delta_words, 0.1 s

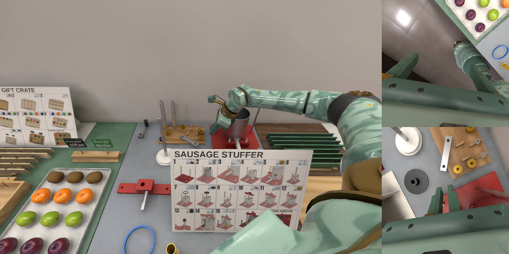R 97 496 496, -40 91 9, 24 1 97, 12. L -511 282 -79, 0 100 1, 87 0 49, 110. Base. Camera 625, 0 69 72, 100 0 0

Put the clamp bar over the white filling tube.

R left 8 up 5 near 2 tipnear 1 ccw 11 tipright 5 open 30 L left 1 B500500500
